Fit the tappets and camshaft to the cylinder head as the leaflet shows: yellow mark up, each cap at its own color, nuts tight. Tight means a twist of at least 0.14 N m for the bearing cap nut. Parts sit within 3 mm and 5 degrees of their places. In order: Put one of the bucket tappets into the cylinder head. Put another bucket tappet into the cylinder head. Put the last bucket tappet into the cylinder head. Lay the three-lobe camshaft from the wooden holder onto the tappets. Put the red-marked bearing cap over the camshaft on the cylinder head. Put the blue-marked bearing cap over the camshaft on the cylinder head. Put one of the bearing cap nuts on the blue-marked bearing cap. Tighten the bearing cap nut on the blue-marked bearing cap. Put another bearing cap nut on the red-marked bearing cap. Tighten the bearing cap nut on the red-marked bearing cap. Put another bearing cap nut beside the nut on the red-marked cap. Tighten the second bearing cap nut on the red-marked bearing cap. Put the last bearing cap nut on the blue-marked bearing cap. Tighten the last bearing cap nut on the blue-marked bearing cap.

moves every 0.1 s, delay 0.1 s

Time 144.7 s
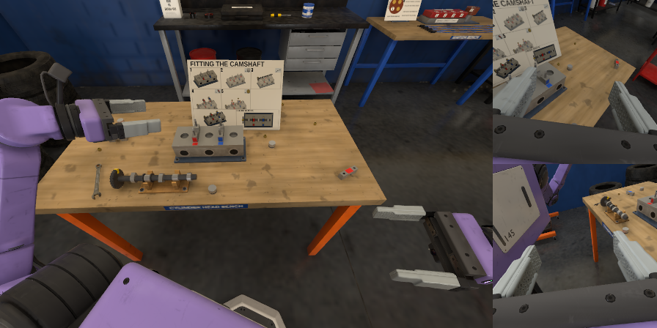C550 R557587280402517514514499599094e626582190 L442572349577531557560496420094e382616263 E522550

hold
L500501506499500501500
L500504515499500502500e490484503
L501508529497500504500e485473511
L502514544496499506500
L505519555494499508500
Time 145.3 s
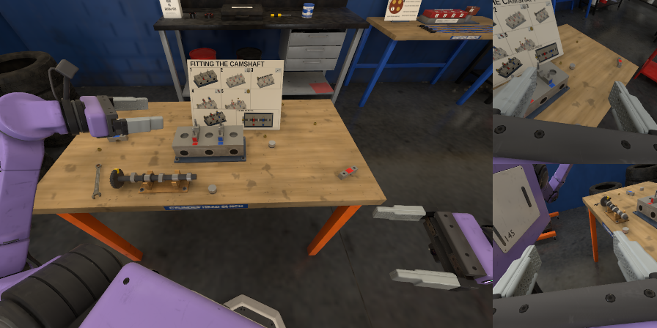C550 R557587280402517514514499599094e626582190 L442573354576534556560496420094e380612265 E522550

L508525562493499509492
L513532561493499510500
L518539557493498510492
L523547546493498511500
L528555534493498511491
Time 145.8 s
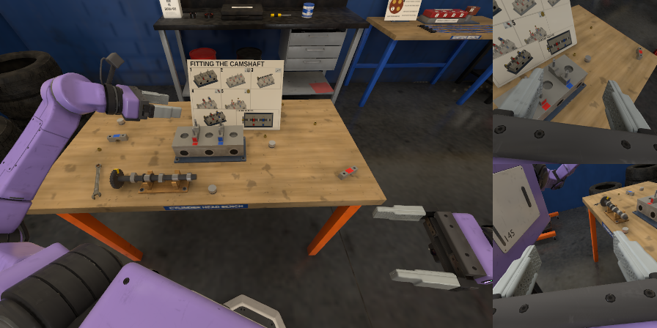C550 R557587280402517514514499599094e626582190 L446582374571546553561496421078e375596278 E522550

L531560517493498511500
L532564502494498510492
L531564487494498510500
L529563475493499510494
L526561466493499510500
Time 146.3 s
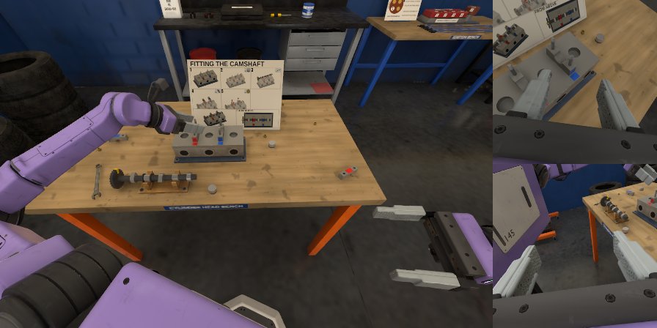C550 R557587280402517514514499599094e626582190 L459607381562562549564498423055e376585286 E522550

L523559459493499510500
L520557455493499510500
L517555451493499510500
L514552450493499509500
L512548451493499509500
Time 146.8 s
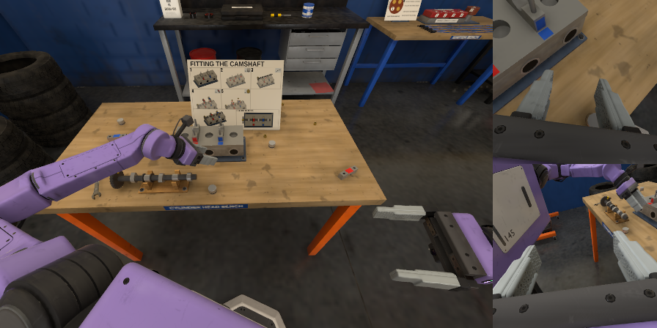C550 R557587280402517514514499599094e626582190 L467630365552574543565499424055e376585286 E522550

L509541458494499508500
L506532468495500506500
L503522480
L502512489
L501505495499500501500
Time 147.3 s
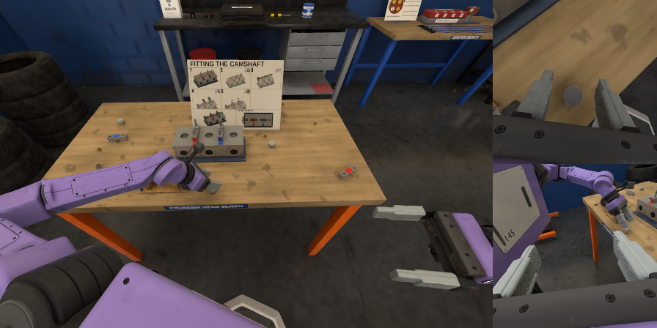C550 R557587280402517514514499599094e626582190 L470644351545581539565500424055e375585285 E522550

hold
hold
L500500500
L500500500500500500492
L499504501
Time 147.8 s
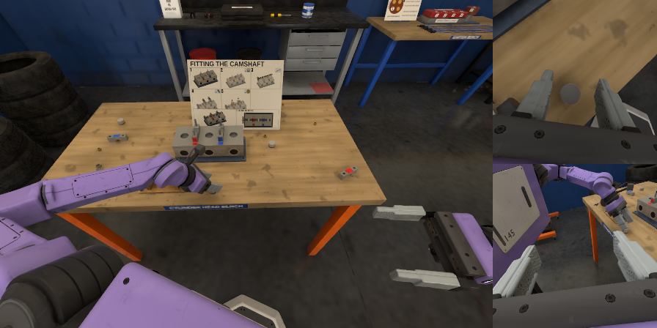C550 R557587280402517514514499599094e626582190 L470644350544581538565500424055e375585286 E522550

L498511501
L498517500
L499519500
L499515500
hold
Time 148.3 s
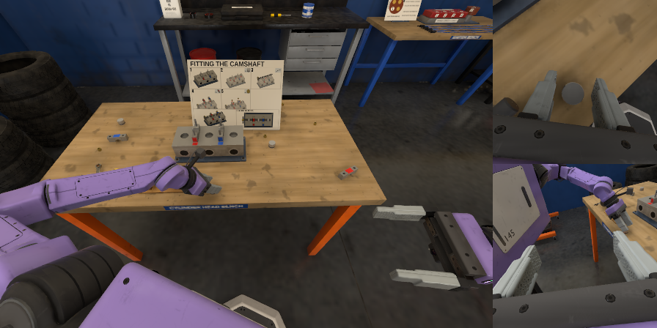C550 R557587280402517514514499599094e626582190 L470649351544581538565500424047e376584287 E522550

L500504500
L500502499500500500493
hold
L500500500
L500500500500500500460
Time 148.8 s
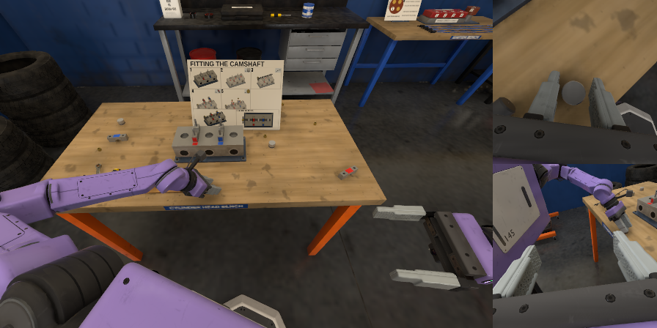C550 R557587280402517514514499599094e626582190 L469651350544581538565500424040e376583288 E522550

hold
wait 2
L500491502500499500500
L499480506500497500500
L497466516499493500500
L496456527499489501500
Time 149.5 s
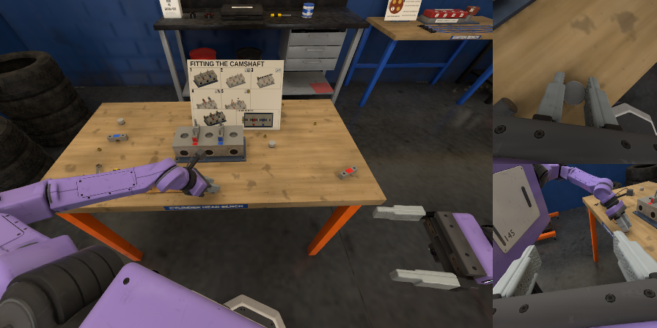C550 R557587280402517514514499599094e626582190 L469650351544581539566500425028e376583287 E522550

L494449537499485501500
L493446544499483502500
L493445548499481501500
L492445550499481501500
L492447552500481500500
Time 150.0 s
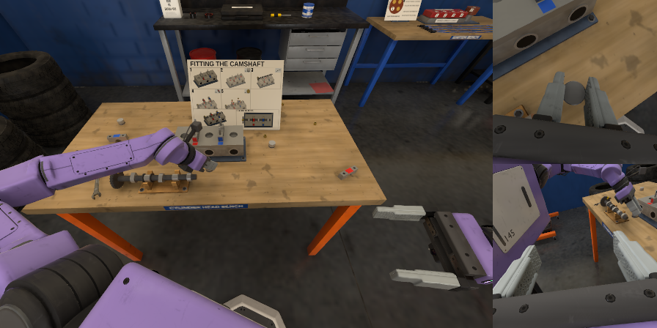C550 R557587280402517514514499599094e626582190 L467631364535582545579500438028e379576293 E522550

L492450555500481500500
L491457559501481500500
L491466563501481500500
L491487564502481500500
L491508561502481500500
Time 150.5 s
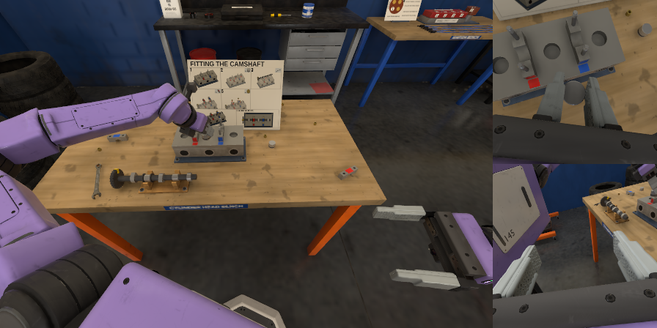C550 R557587280402517514514499599094e626582190 L464614384524583551591500458028e388559304 E522550

L492531549503482499500
L493545536503484499500
L495545521502488499500
L497537510
L498524503501496500500
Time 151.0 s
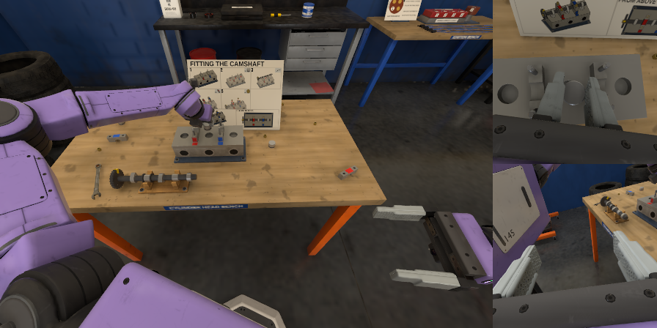C550 R557587280402517514514499599094e626582190 L461622405510581557598500483028e399555314 E522550

hold
hold
hold
hold
hold
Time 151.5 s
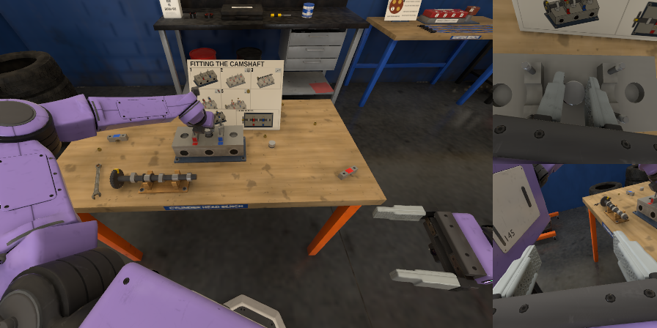C550 R557587280402517514514499599094e626582190 L460628406508581558599500486028e401557316 E522550

hold
L500502499
L500504499
L500506499
L500507500
L500507500
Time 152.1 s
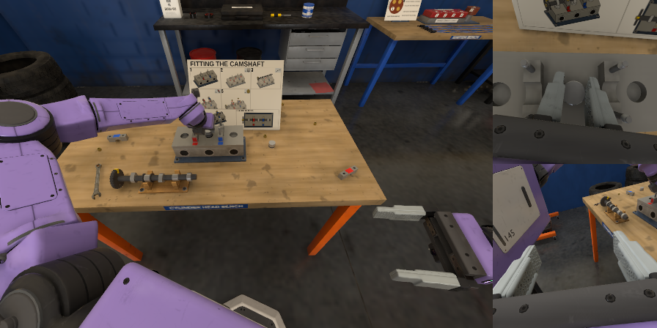C550 R557587280402517514514499599094e626582190 L460629405508581558599500486028e401557316 E522550

L500507500
L500507500500501500500
L500508500
L500508500
L500507500
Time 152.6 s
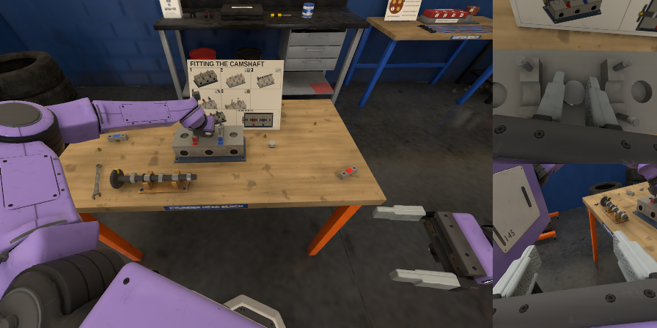C550 R557587280402517514514499599094e626582190 L460632405509581558599500485028e401558316 E522550

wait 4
L500501501500500500500
hold
hold
hold
L500500500
hold
hold
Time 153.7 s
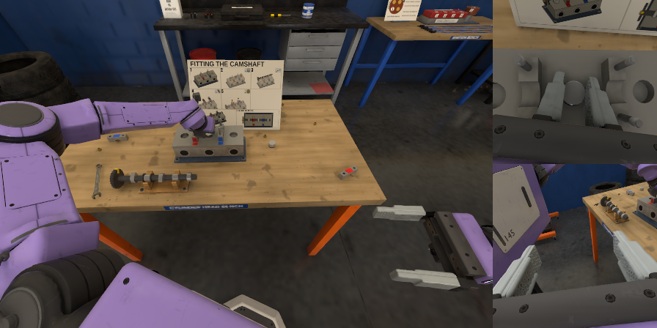C550 R557587280402517514514499599094e626582190 L460633406509581558599500485028e402559317 E522550

hold
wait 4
L500500500500500500510
L500500500500500500509
hold
hold
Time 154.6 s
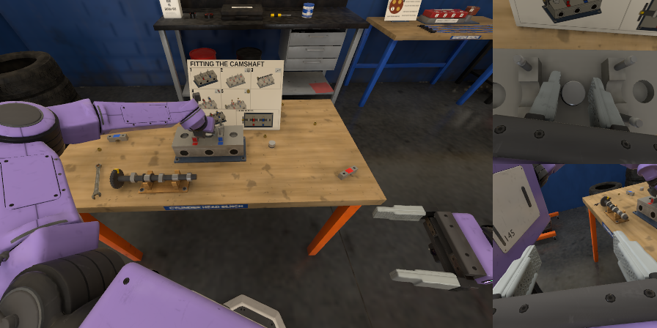C550 R557587280402517514514499599094e626582190 L460633406509581559599500485037e401558317 E522550

L500499500
L500492500
L499482501500499500500
L496464503500497500500
L492448506501495500500
L485436511502493500500
L479433517503492500505
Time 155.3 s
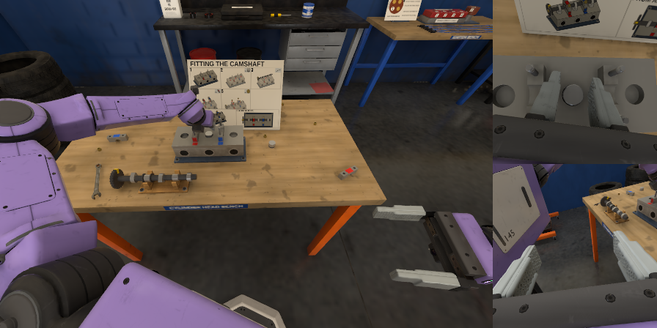C550 R557587280402517514514499599094e626582190 L460624406507580559599500487037e401556315 E522550

L467444526503492501500
L457461535503492501505
L449488541503492501500
L447512544504492500504
L448532543504492500500
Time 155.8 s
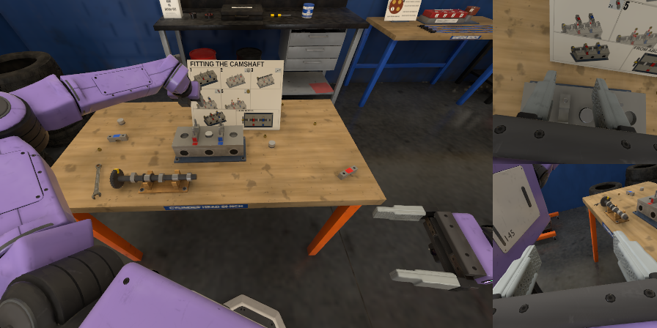C550 R557587280402517514514499599094e626582190 L447605417501578562600501498048e400552313 E522550

L450544541504492500500
L453550538504492500500
L455554536505492500500
L457555534505492500500
L460553532505492500503
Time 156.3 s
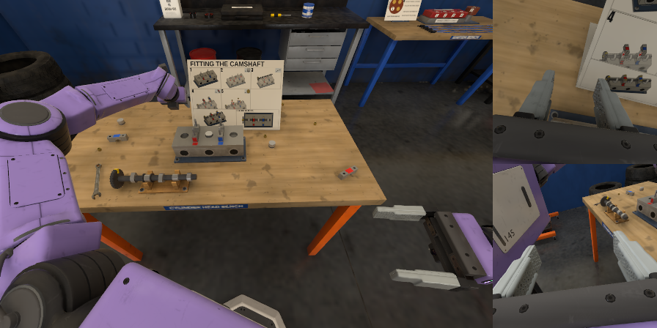C550 R557587280402517514514499599094e626582190 L428620432494575565600500508052e404560319 E522550

L466544526504494500500
L473533520503495501500
L483519513
hold
hold
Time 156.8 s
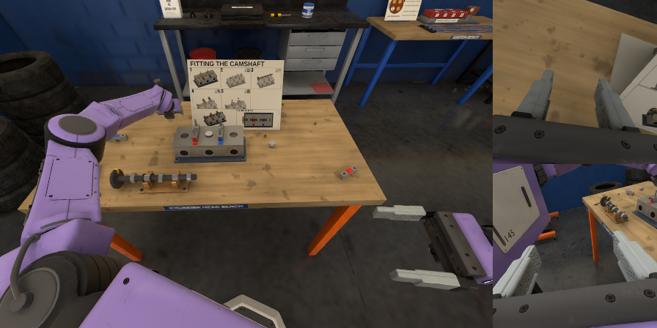C550 R557587280402517514514499599094e626582190 L416635442489573568599500516055e412571325 E522550

hold
L500501500
hold
hold
B506500506
B518500518
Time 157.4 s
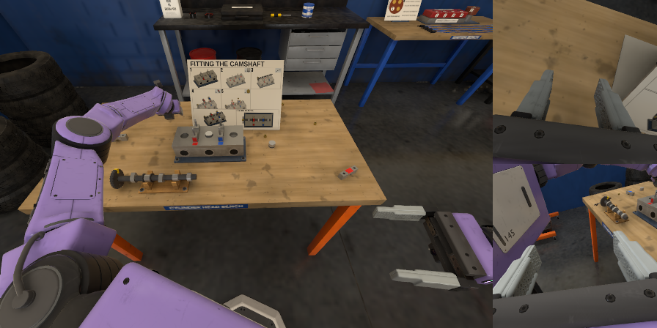C550 R557587280402517514514499599094e626582190 L415636443488572568599500517055e413572325 E522550

B532501533
L499505504 B544502546
R500501506 L498505504 B554503556
B562503562
L497501500 B566504565
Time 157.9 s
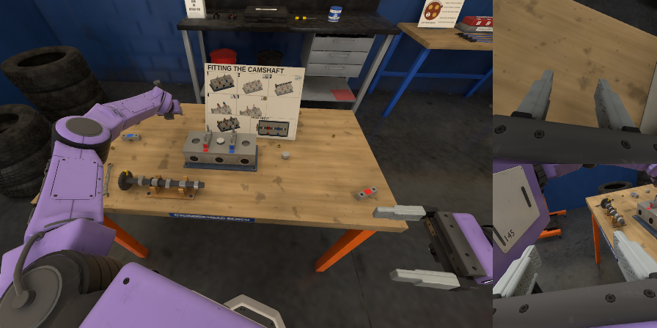C550 R557587280402517514514499599094e625582190 L414636443488572568599501517055e412572326 E522550

R499500501 B566504567
B563504564
B557503556
B548502547
L500497498 B536502536
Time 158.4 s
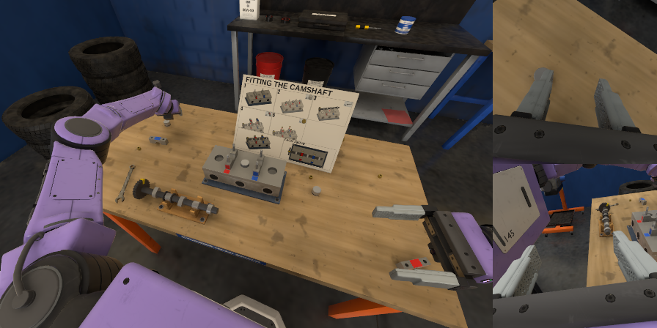C550 R557587280402517514514499599094e626581189 L414637442488572568599500517055e412572324 E521550

R500499496 L501496497 B522501523
L501496497
R500499495 L503497497
L502497498
hold
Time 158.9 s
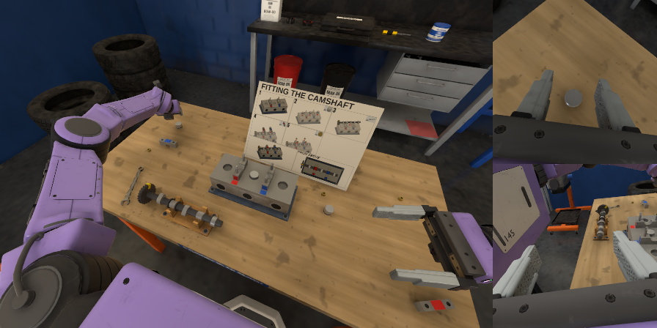C550 R557587280402517514514499599094e626581190 L414637443488572568599500517055e413572325 E522550

hold
hold
hold
hold
hold
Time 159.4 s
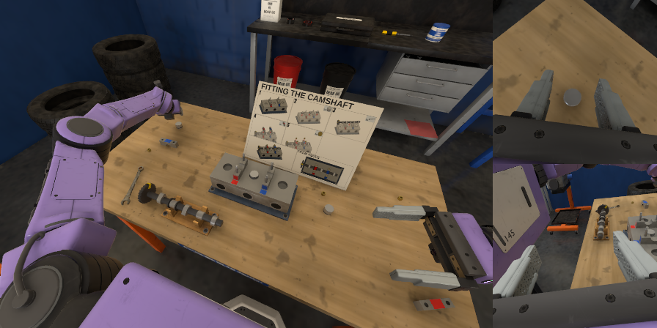C550 R557587280402517514514499599094e626581189 L415637443488572568599500517055e413572325 E522550

hold
hold
hold
hold
L501507500500500500496
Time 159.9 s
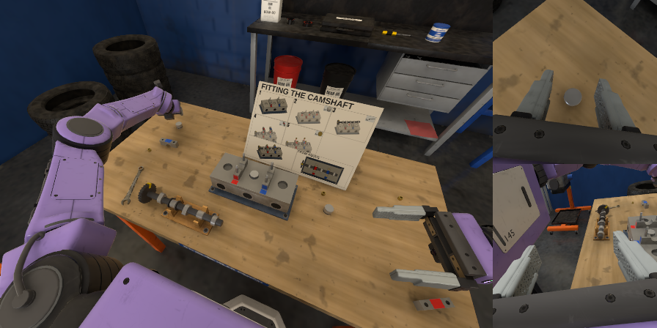C550 R557587280402517514514499599094e626582190 L415637443488572568599500517055e413572325 E522550

L502515501500500500492
L503527502
L503534502
L503533501
L502527500
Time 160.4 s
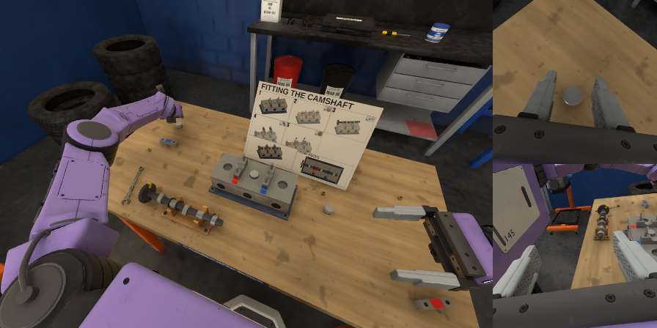C550 R557587280402517514514499599094e626582190 L415643443488572568599500517047e415576327 E522550

L501516500
hold
hold
L500501500500500500493
hold
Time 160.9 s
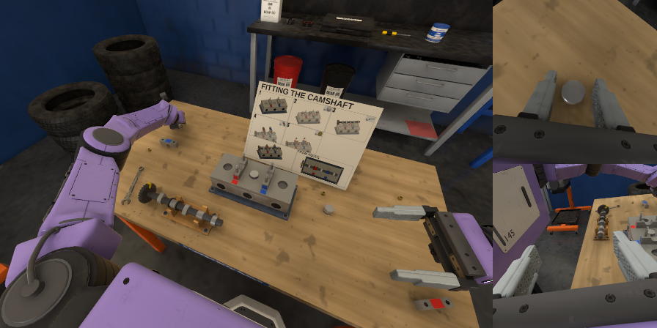C550 R557587280402517514514499599094e626582190 L416650444488572568599500517047e418581327 E522550

hold
hold
L500500500500500500460
hold
hold
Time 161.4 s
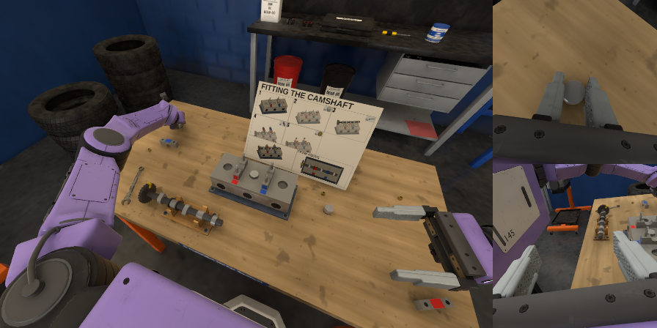C550 R557587280402517514514499599094e626582190 L416650444488572568599500517029e418581328 E522550

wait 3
L502491497500502500500
L506482492500503500500
L516473480499507500500
L528469466498511500500
L538468454497515500500
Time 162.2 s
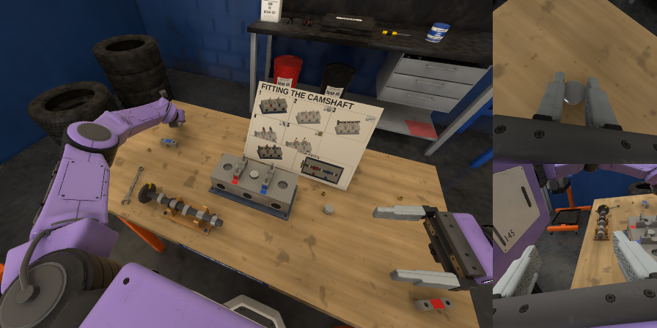C550 R557587280402517514514499599094e626581190 L418645441491572568599501513028e414576326 E522550

L544469447497518500500
L547471444497519499500
L548472443497519499500
L549474442497519499500
L549475441498519500500
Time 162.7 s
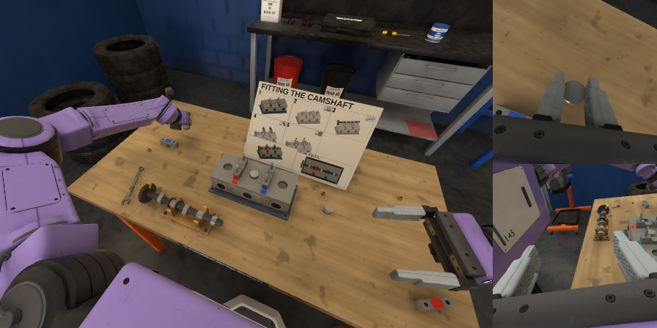C550 R557587280402517514514499599094e626581190 L433635423504574567600501493028e397565315 E522550

L550476441499519500500
L550477441499519500500
L550479441499519500500
L550481440500520499500
L550484440500520499500
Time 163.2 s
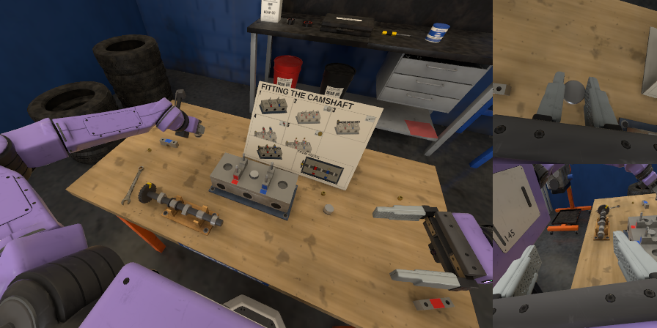C550 R557587280402517514514499599094e626581190 L454625398522575562594500466028e387565305 E522550

L550486439501519499500
L550490439501519499500
L550494439502519499500
L548502441502519498500
L544510446502517498500
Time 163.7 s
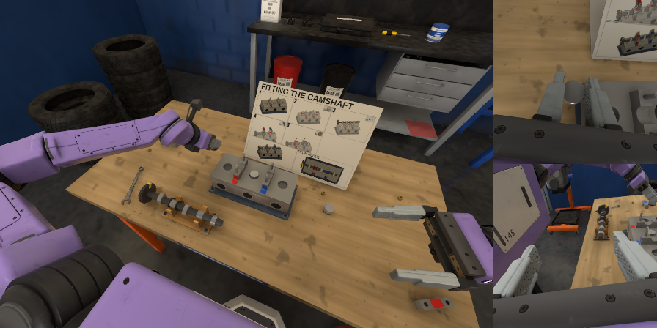C550 R557587280402517514514499599094e626581190 L473620375538574556583500444028e382568299 E522550

L532518460502513498500
L520521475501508499500
L510517488
L504510494500502500500
hold
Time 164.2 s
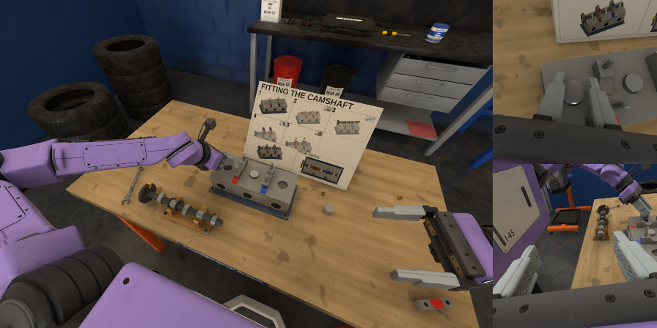C550 R557587280402517514514499599094e626582190 L483626363546572552574500433028e383569300 E522550

hold
hold
hold
L500500501
L500502501
L501504501
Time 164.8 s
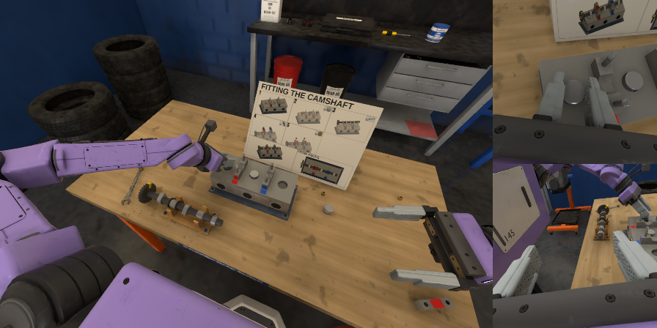C550 R557587280402517514514499599094e626582190 L483627362547572551574500432028e383569300 E522550

L501506500
L501507500
L500508500
L500508500
L500508500
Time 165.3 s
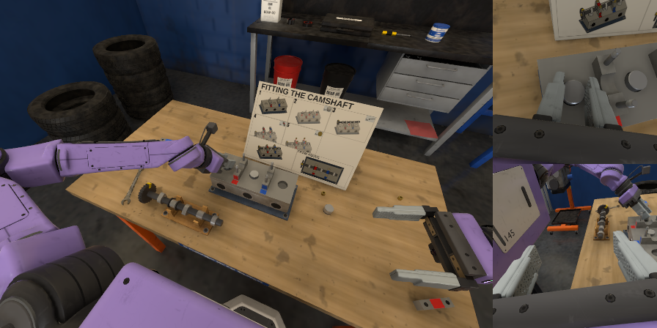C550 R557587280402517514514499599094e626582190 L483629362547572551574500432028e384569301 E522550

L500507500
L500507499
L500507499
hold
L500503500
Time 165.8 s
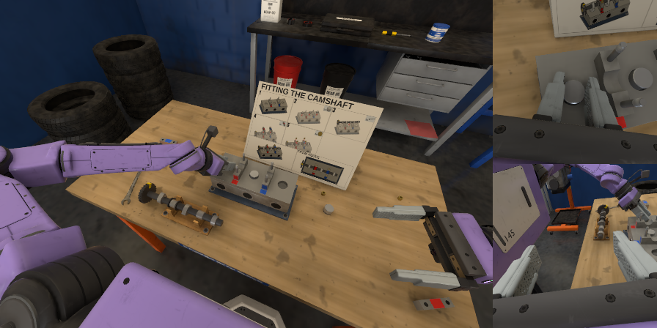C550 R557587280402517514514499599094e626582190 L484632362547572551574501432028e384569302 E522550

L500500500
hold
hold
hold
hold
hold
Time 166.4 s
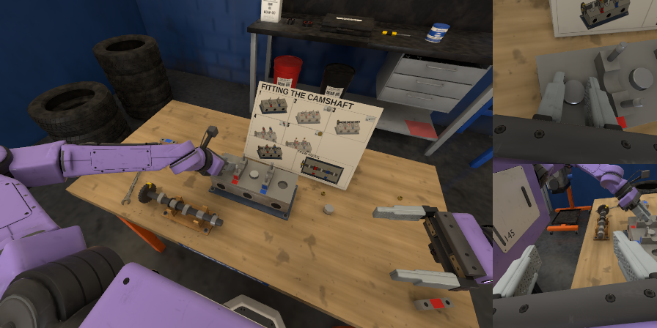C550 R557587280402517514514499599094e626582190 L484632362547572551574500432028e384569302 E522550

L500500500500500500510
L500500500500500500509
hold
hold
L500497500
L500489500
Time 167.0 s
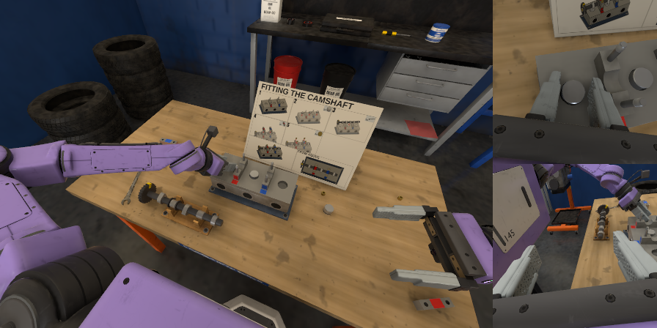C550 R557587280402517514514499599094e626582190 L484632362547572551574500432037e384569302 E522550

L502476499
L505460498500501500500
L509446496499502500500
L514437494499503501500
L518433492499503501500
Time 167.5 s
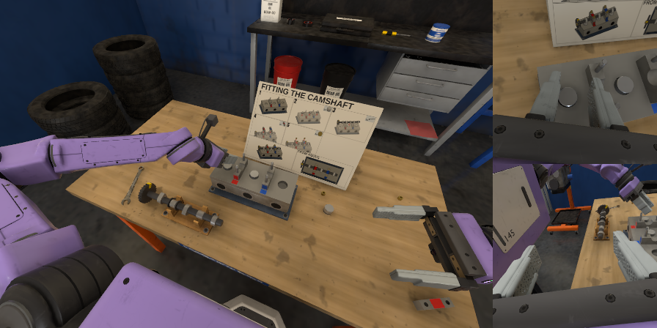C550 R557587280402517514514499599094e626582190 L485620362547572551573500432037e383567300 E522550

L525433490499504501500
L531436488499504501503
L541443485499504501500
L550454481499504501500
L559469478
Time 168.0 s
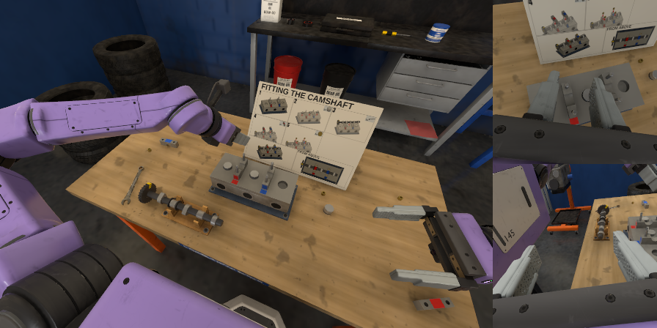C550 R557587280402517514514499599094e626582190 L496595358548574548570500429040e389555303 E522550

L564486475499504501505
L567503475
L566517475500504500503
L564528476500504500500
L561535477500504500503
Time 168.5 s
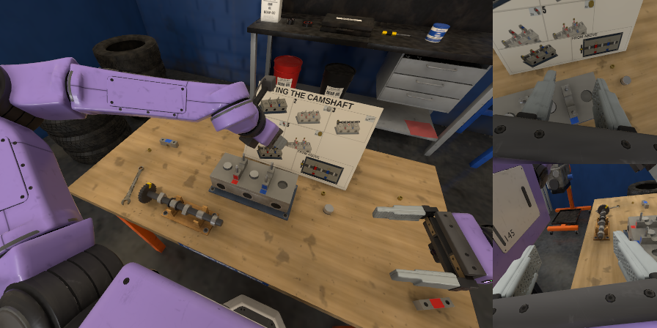C550 R557587280402517514514499599094e626581190 L520593349549575545567501426048e409538312 E522550

L558541478499504500500
L555545479499504500500
L553548479499504499500
L551551480499504499503
L550553481499504500500
